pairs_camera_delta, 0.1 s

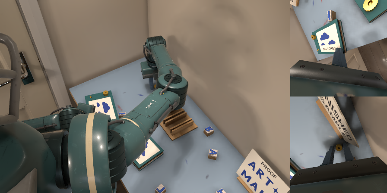R 45 -44 1307, 4 65 76, 98 -16 9, 29. L -188 89 1173, 15 10 98, -21 98 -6, 0. Base. Camera 978, -4 -65 -76

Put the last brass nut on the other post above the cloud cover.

R: position x=+0 y=+0 z=+0 | L: position x=-1 y=+2 z=+2 rotation rx=-0.4 ry=-0.2 rz=+0.2 | base forward=+0 left=+0 turn_left=+0.0
